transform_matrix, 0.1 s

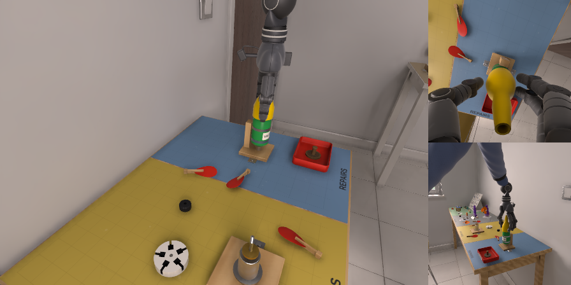R 665 -236 155, 1 0 -100, 22 -98 1, 66, tips 0 -45 176, 15 44 178, -15 43 178. Base. Camera 535 401 436, 34 -77 -54, -91 -41 1
matrix: 0.976 0.219 0.009 0.665 0.219 -0.976 -0.005 -0.236 0.008 0.006 -1.000 0.155; gripper: 0.066; thumb: 0.000 -0.045 0.176; index: 0.015 0.044 0.178; middle: -0.015 0.043 0.178
base: 0.000 0.000 0.000

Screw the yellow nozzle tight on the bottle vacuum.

matrix: 0.938 0.347 0.008 0.665 0.347 -0.938 0.000 -0.237 0.007 0.003 -1.000 0.154; gripper: 0.057; thumb: 0.000 -0.040 0.176; index: 0.015 0.039 0.178; middle: -0.015 0.038 0.178
